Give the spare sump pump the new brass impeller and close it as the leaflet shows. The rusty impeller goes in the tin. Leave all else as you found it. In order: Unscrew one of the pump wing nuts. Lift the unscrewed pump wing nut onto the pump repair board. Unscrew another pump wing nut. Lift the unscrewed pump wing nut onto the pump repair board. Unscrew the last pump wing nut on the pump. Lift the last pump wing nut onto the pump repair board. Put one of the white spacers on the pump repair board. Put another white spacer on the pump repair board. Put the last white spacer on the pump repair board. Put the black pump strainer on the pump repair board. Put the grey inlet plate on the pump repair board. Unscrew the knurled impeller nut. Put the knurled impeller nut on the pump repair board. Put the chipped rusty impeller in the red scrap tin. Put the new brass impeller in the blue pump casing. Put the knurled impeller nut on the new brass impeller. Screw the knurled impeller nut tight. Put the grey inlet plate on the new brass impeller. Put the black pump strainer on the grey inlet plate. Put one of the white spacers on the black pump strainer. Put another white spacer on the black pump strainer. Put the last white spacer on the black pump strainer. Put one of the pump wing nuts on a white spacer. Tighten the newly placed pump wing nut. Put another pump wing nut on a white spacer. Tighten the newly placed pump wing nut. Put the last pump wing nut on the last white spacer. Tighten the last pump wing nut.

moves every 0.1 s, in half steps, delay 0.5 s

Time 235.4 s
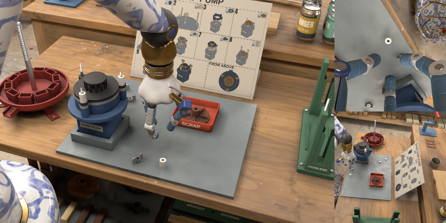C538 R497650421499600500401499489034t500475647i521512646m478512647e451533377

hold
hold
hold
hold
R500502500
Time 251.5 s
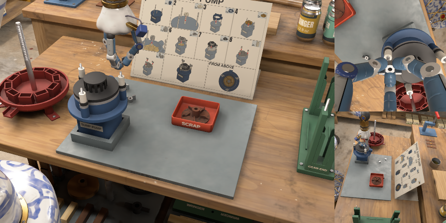C538 R472624455500600499402500478011t500487645i511506645m487507646e442532384

R503506499
R500510500
R500512500
R501510498
R501510498
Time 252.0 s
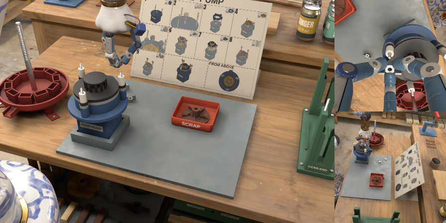C538 R471624456500600500402500478011t500487645i511506645m487507646e442533385

R502510501
R502510501
R500510500
R498510499i488499495m515493491
R500510500
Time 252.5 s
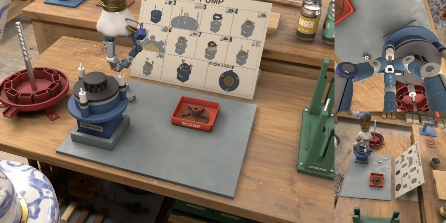C538 R472627456500600500402500478011t500487645i511506645m487507646e443533386

R500508500
R500508500
R500506500
hold
hold
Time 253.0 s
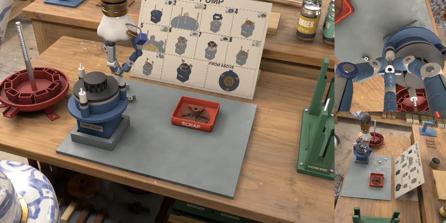C538 R472630456500600500402500478011t500487645i511506645m487507646e444534387

R500500500500520500500
R499500502500542500500
R497500501500568500500
R497500501500588500500
R499500502502596501500
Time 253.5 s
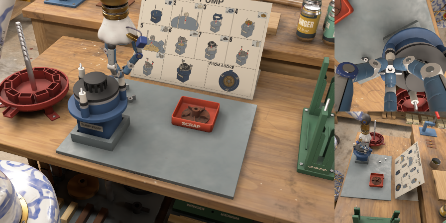C538 R472631456500600500402500478011t500487645i511507645m487508646e444534387

R499500502502598501500
R499498502500598500500t499506497m514491491
R499498502500598500500
R499500502502600501500
R499500502502600501500
